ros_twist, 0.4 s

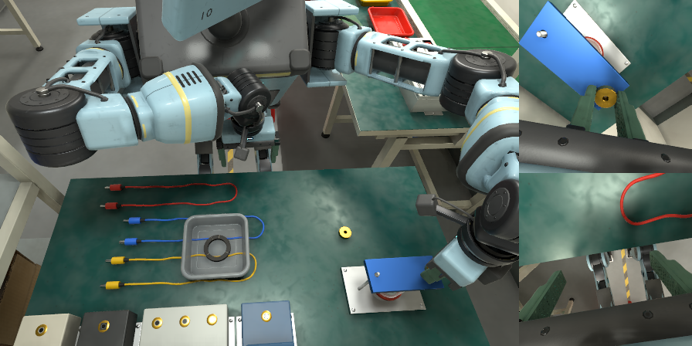R 305 33 47, 0 1 -100, 0 -100 -1, 110. L 629 323 132, 0 0 -100, -50 86 -1, 26. Base. Camera 739 -3 644, -55 8 -83, 11 99 2

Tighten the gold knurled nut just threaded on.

right_twist: {linear: {x: 0.000, y: 0.000, z: 0.000}, angular: {x: 0.00, y: 0.00, z: 0.00}}
right_gripper: {position: 0.110}
left_twist: {linear: {x: -0.001, y: -0.001, z: 0.000}, angular: {x: 0.00, y: -0.01, z: -2.25}}
left_gripper: {position: 0.000}
cmd_vel: {linear: {x: 0.000, y: 0.000}, angular: {z: 0.000}}
